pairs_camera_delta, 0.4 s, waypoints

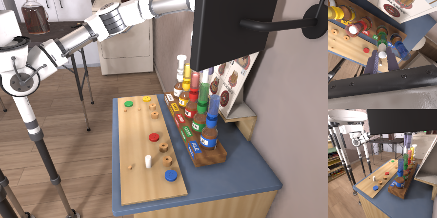R 141 -130 743, 0 83 55, 81 32 -48, 20. Base. Camera 606, 1 -83 -56

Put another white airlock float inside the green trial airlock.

position x=-1 y=+23 z=+16 grip=-3 | base forward=+0 left=+0 turn_left=+0.0
